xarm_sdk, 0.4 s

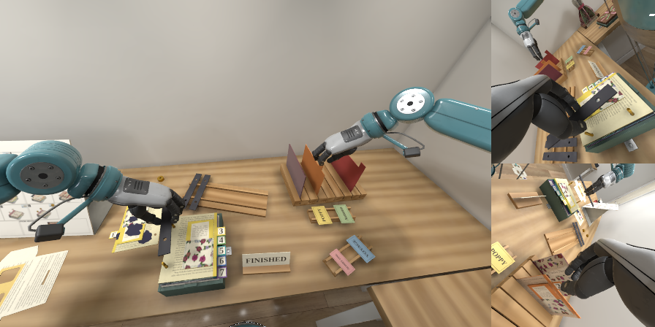R 511 -301 191, 34 -2 -94, 0 100 -2, 12, tips 15 33 125, 21 60 126, 4 61 126. L 384 149 172, 2 -3 -100, -14 99 -4, 20, tips 15 -27 124, 21 -62 126, 4 -63 126. Base. Head -7 44. Camera 156 -10 549, 72 -9 -69, -13 -99 0
right.set_servo_cartesian([510.7, -300.6, 191.4, -178.5, 20.0, -179.3])
right.set_gripper_position(110)
right.move_thumb(15.2, 33.0, 124.8)
right.move_index(21.4, 60.4, 125.8)
right.move_middle(4.2, 60.5, 125.7)
left.set_servo_cartesian([384.3, 148.7, 171.8, -177.9, 0.9, -172.0])
left.set_gripper_position(178)
left.move_thumb(14.8, -27.5, 124.3)
left.move_index(20.9, -62.2, 125.5)
left.move_middle(4.4, -62.9, 125.8)
base.move(0.0, 0.0, 0.0)
head.move(-7.2, 43.7)

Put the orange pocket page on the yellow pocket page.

right.set_gripper_position(111)
right.move_thumb(15.3, 32.8, 124.9)
right.move_middle(4.3, 60.6, 125.7)
left.set_servo_cartesian([356.5, 159.6, 133.7, -178.5, -0.1, -179.9])
left.set_gripper_position(46)
left.move_thumb(15.1, -34.7, 122.5)
left.move_index(21.3, -58.0, 125.0)
left.move_middle(4.4, -61.3, 125.1)
base.move(0.1, 0.0, 0.0)
